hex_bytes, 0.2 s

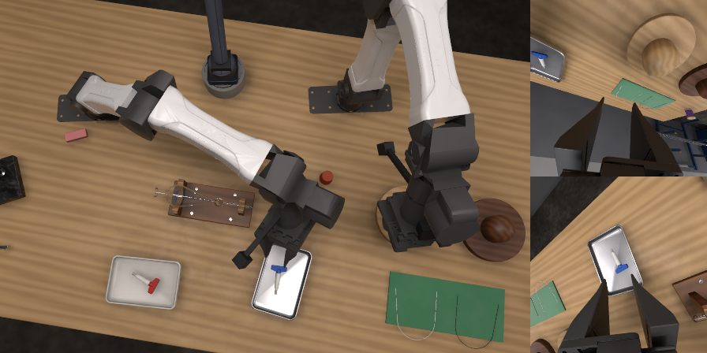R 26 825 11, 2 89 -46, -86 25 44, 40. L 252 762 77, 5 88 -48, 99 1 11, 46. Camera 914, 0 98 21, 100 0 0

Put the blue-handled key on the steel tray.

8628505EC849808813789800800800800800800639
